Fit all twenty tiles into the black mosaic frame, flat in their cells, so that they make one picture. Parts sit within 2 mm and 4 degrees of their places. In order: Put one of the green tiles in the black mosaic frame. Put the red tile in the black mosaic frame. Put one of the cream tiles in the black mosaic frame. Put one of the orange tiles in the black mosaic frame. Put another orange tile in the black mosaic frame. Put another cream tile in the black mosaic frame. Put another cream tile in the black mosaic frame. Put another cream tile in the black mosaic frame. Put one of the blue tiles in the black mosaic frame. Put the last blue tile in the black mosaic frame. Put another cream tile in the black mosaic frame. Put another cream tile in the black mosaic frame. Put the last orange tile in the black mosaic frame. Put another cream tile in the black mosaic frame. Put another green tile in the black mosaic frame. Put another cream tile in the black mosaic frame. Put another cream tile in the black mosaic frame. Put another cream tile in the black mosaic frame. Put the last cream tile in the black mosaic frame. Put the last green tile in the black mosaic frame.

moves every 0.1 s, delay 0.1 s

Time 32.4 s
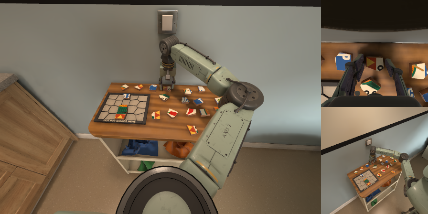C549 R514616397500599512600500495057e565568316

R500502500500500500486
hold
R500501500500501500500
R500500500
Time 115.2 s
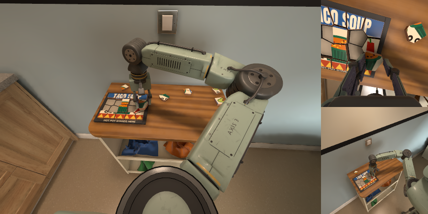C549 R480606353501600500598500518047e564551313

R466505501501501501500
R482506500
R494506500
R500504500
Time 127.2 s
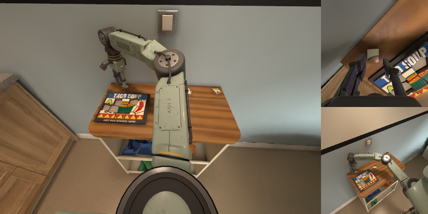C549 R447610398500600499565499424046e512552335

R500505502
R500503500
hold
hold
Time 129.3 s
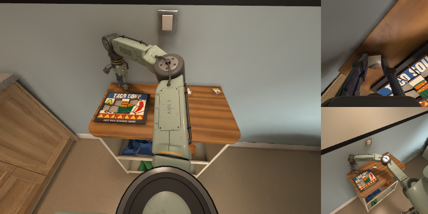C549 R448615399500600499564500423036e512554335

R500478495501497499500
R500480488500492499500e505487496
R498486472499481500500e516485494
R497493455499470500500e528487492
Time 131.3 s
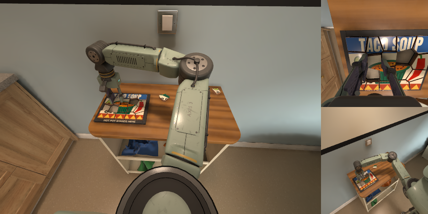C549 R446612364500600500600500493036e530553332

R500500500500500500509
hold
hold
hold
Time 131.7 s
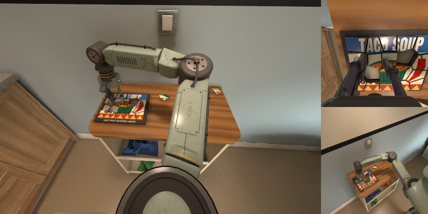C549 R446612364500600500600500493045e530553332

hold
R500495500
R501491500500500500514
R505489501500498500500
R512490503500495500500
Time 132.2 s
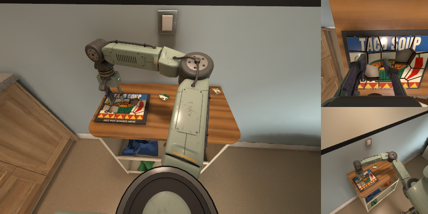C549 R447609365500600500600500494048e531552331

R527493507500489501500e522498492
R543497511500482501500e534502488
R554499514500477500500e538506486
R558500514500475500500e539509484
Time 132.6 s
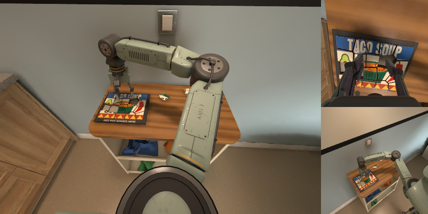C549 R464607369500600500598500519059e544553327

R560500514500474500500e538509482
R560500515500474500500e535510481
R559500515500474500500e531509481
R561500515500474499500e529508480
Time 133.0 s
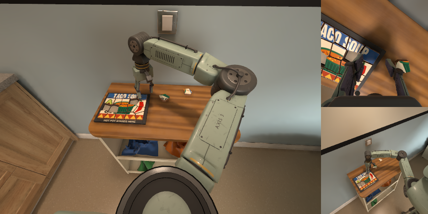C549 R490607375499600500584501555059e560557318

R560500515501474499500e525508481
R559500515501474500500e522508482
R560501515500473500500e519508484
R561501515500473499500e516506485
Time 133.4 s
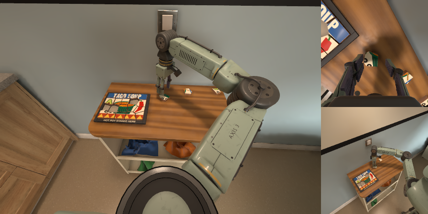C549 R517607382499600500556501583059e570561310

R558501514501474499500e513504487
R556502514501476499500e510504490
R547505512501480500500e507504494
R533508508500485500500e504505497
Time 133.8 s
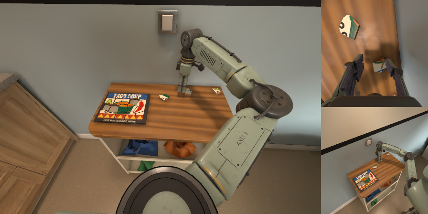C549 R540608388499600500524500597059e575563306

R518508505500491499500e502506499
R506507502e501505500
R500505501e501501498
R499503500e501501498
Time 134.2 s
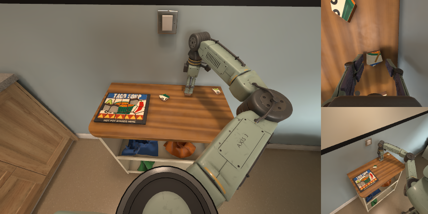C549 R545611389500600500516500599059e575565305

hold
hold
hold
R500505500
R499510500
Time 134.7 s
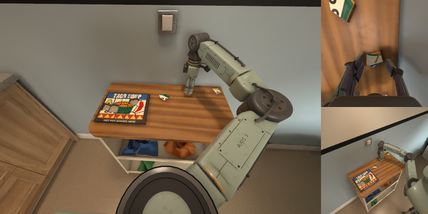C549 R545612389500600500516500599059e575565305

R499510500
R500507500
R500504500
R500502500500499500486
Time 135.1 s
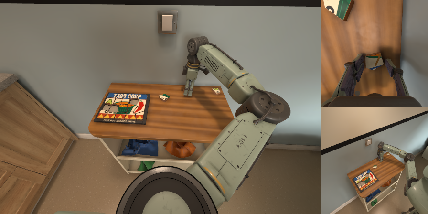C549 R545615389500600500516500599059e576567305

R500501500500500500500
hold
hold
hold
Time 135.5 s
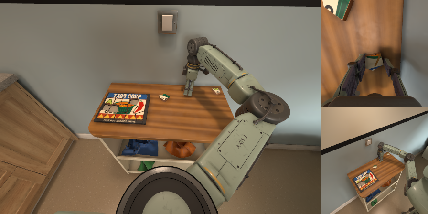C549 R545616389500600500516500599049e576567305

hold
R500500500500500500495
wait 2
R500491500
R499482500
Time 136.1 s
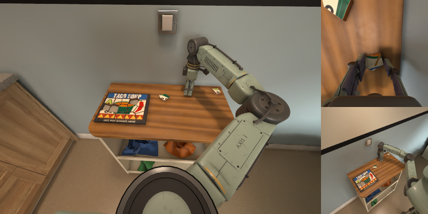C549 R545615389500600500516500599049e576567305

R496478498500498500500
R490479497500495500500e497487500
R475487493500488500500e497491501
R460493488500480500500e496495503
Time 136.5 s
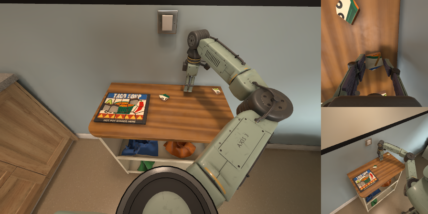C549 R542606388500600500510500599049e574562306

R451498485500476500500e494500507
R447499484500474500500e491500510
R446500483500473501500e489500512
R446500483499472501500
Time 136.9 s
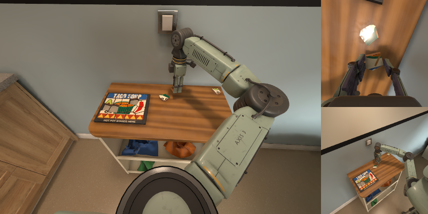C549 R520606381501600501474500596049e571562310

R445500483499472501500
R446500484500473500500e480502519
R446499484500473500500e478500519
R445499483500473501500e476499519
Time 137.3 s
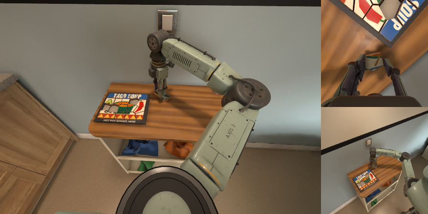C549 R496606374501600500437500577049e562563318

R445501483500473501500e474500519
R449502485500475500500e472502519
R457503487500478500500e473502517
R469505490500484501500e480503512
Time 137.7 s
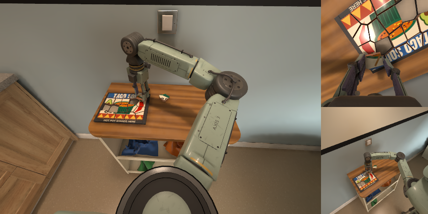C549 R476606368500600500414500551049e553563324

R484506495500492501500e492503505
R494506498
R499504500
hold
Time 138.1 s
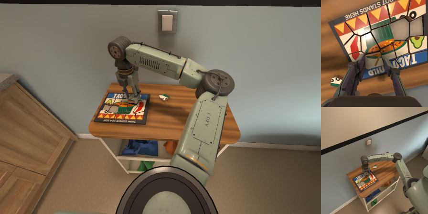C549 R467608365500600500407500537049e548564327

hold
hold
R501504501
R502508501
R501508501
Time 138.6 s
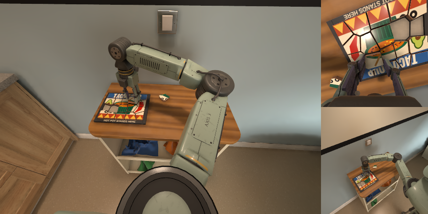C549 R467610365500600500407500537049e548565327

R500505500
R500503500
R500502500500500500510
R500501500500500500509
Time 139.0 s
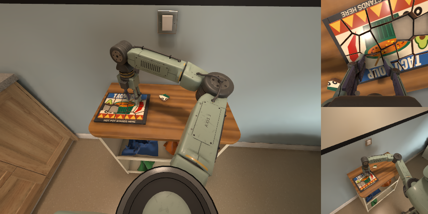C549 R467612365500600500407500537049e548566327

hold
hold
hold
hold
R500495500
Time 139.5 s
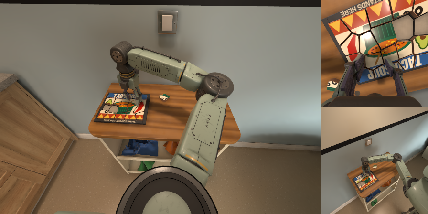C549 R467612365500600500407500537058e548566327

R501490500500500500485
R505488501500502500500
R511490502500506500500
R526493506500515500500e517493489
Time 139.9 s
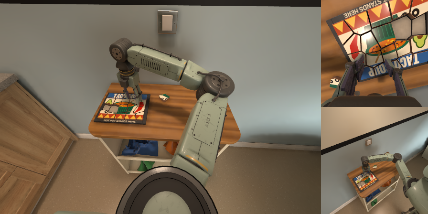C549 R469608366500600500408500539050e550565327

R542497509500524500500e528496482
R553499511499530500500e534499477
R558500511499533500500e533498475
R559500512500534500500
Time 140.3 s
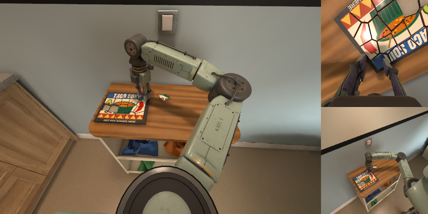C549 R488607369500600500429500570043e563563317

R558500512500534499500
R559500512500534499500e524498476
R559500512500534499500e521497477
R559499512500534500500e518498479
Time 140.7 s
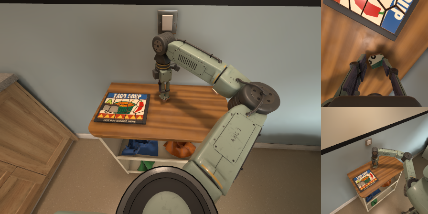C549 R513607375500600500473500596043e574563307

R559500512500534500500e515498481
R559501512500533499500e512498484
R557500512500533499500e509498487
R557500512500533499500e507497489
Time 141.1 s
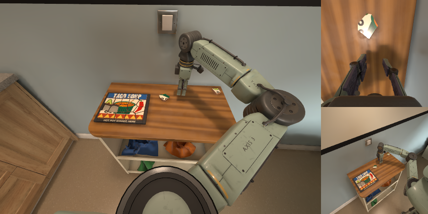C549 R536607379500600500518500598043e578563301

R559500512500534500500e505498492
R559500512500533500500e503499495
R558501512500533499500e500499500
R557502512500533499500e497498505
